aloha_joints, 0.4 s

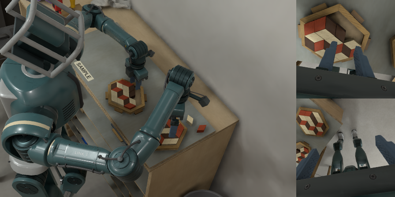R joints 104 19 -75 80 -80 111 -115, 476 -68 396, 0 0 -100, 0 -100 0, 110. L joints 24 67 -34 126 -112 97 -97, 337 311 123, 0 1 -100, 59 -81 -1, 34. Torso joints 503. Base. Camera 352 -915 1527, 3 63 -77, 99 6 8
[0.418, 1.175, -0.585, 2.208, -1.947, 1.690, -1.699, 0.31, 1.810, 0.336, -1.312, 1.403, -1.391, 1.937, -2.011, 1.00, 0.503, 0.000, 0.000, 0.000]

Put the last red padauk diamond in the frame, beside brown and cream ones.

[0.418, 1.175, -0.585, 2.208, -1.947, 1.691, -1.699, 0.31, 1.810, 0.337, -1.312, 1.403, -1.391, 1.936, -2.011, 1.00, 0.503, 0.000, 0.001, -0.167]
